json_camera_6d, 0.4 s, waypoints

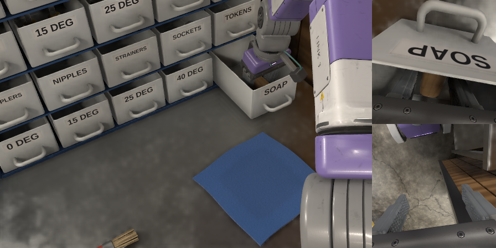R 527 107 578, 7 70 71, -49 -60 64, 94. L 168 -95 1059, -5 50 87, -87 40 -28, 54. Camera 729, -7 -70 -71
{"right": {"position": [0.527, 0.107, 0.578], "rotation": [-0.872, 0.386, -0.302, -0.486, -0.595, 0.640], "gripper": 0.094}, "left": {"position": [0.168, -0.095, 1.059], "rotation": [0.489, 0.769, -0.413, -0.871, 0.404, -0.279], "gripper": 0.054}}

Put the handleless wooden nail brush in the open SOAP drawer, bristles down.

{"right": {"position": [0.527, 0.107, 0.578], "rotation": [-0.872, 0.386, -0.302, -0.486, -0.595, 0.640], "gripper": 0.094}, "left": {"position": [0.175, -0.157, 0.958], "rotation": [0.488, 0.770, -0.411, -0.871, 0.404, -0.279], "gripper": 0.054}}
